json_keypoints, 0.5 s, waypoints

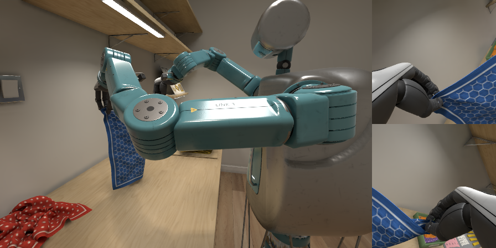R 538 -176 1138, 27 -21 -94, 74 -58 34, 0, tips 15 42 123, 21 55 125, 4 55 124. L 663 26 1117, 18 -26 -95, -84 46 -29, 0, tips 16 -42 122, 21 -56 124, 4 -55 124. Base. Camera 251 617 1220, 19 -96 -22, -98 -20 1
{"right": {"points": [506.1, -150.4, 1251.2, 530.8, -169.9, 1135.0, 545.6, -181.6, 1141.8], "thumb": [15.2, 41.7, 122.9], "index": [20.7, 55.5, 125.1], "middle": [4.1, 54.6, 124.1]}, "left": {"points": [640.6, 57.2, 1231.1, 654.3, 30.2, 1114.5, 671.1, 21.1, 1120.3], "thumb": [15.9, -42.4, 122.2], "index": [20.8, -56.1, 124.4], "middle": [4.3, -55.2, 124.0]}, "base": [0.0, 0.0, 0.000]}

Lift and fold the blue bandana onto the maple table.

{"right": {"points": [498.5, -158.8, 1241.1, 519.9, -176.2, 1123.9, 534.9, -187.9, 1130.1], "thumb": [16.4, 50.5, 119.8], "index": [20.2, 47.5, 121.9], "middle": [4.2, 53.7, 123.8]}, "left": {"points": [654.1, 40.4, 1241.3, 675.3, 22.8, 1124.1, 690.9, 11.1, 1130.4], "thumb": [16.2, -48.3, 120.1], "index": [20.6, -50.9, 122.1], "middle": [4.3, -53.2, 123.1]}}
